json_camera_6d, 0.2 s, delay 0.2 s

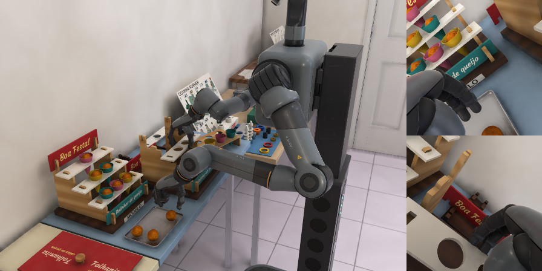R -85 34 1562, 3 91 42, -91 -15 38, 52, tips 16 12 123, 27 81 125, 6 81 125, -13 42 57. L -110 228 1344, 1 91 43, 91 17 -37, 46, tips 16 -15 124, 26 -78 125, 6 -78 125, -13 -40 67. Base. Camera 837, -1 -91 -42
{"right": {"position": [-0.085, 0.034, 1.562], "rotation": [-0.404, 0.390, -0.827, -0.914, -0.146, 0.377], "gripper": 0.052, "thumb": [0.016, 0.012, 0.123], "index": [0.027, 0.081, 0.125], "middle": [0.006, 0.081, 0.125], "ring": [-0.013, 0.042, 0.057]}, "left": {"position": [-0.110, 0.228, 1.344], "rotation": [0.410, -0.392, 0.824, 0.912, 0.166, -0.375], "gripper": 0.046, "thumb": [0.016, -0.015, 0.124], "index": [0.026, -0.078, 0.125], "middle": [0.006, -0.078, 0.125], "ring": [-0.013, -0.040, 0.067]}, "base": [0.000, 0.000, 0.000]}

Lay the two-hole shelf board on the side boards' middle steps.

{"right": {"position": [-0.090, 0.036, 1.565], "rotation": [-0.396, 0.381, -0.835, -0.918, -0.159, 0.363], "gripper": 0.037, "thumb": [0.017, 0.020, 0.123], "index": [0.027, 0.076, 0.125], "middle": [0.006, 0.077, 0.124], "ring": [-0.013, 0.041, 0.057]}, "left": {"position": [-0.110, 0.228, 1.344], "rotation": [0.410, -0.392, 0.824, 0.912, 0.166, -0.375], "gripper": 0.047, "thumb": [0.016, -0.015, 0.124], "index": [0.027, -0.079, 0.125], "middle": [0.006, -0.078, 0.124], "ring": [-0.013, -0.040, 0.067]}, "base": [0.000, 0.000, 0.000]}
